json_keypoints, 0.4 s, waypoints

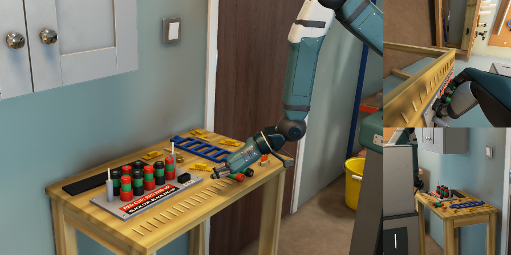R 376 -383 65, -4 -78 -62, 100 0 -6, 20, tips 15 23 124, 15 71 125, 6 44 74. Base. Camera 1281 301 628, -70 -62 -35, -66 75 2
{"arm": {"points": [380.2, -288.9, 139.7, 356.0, -382.7, 66.2, 395.6, -382.8, 63.9], "thumb": [15.5, 22.6, 124.3], "index": [15.2, 71.0, 125.2], "middle": [6.4, 43.5, 74.0]}, "base": [0.0, 0.0, 0.000]}

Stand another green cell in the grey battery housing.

{"arm": {"points": [380.1, -287.6, 128.9, 355.7, -381.7, 55.8, 395.0, -381.7, 53.4], "thumb": [15.6, 22.3, 124.3], "index": [15.1, 69.2, 125.1], "middle": [6.4, 43.7, 74.3]}, "base": [-0.1, 0.0, 0.000]}
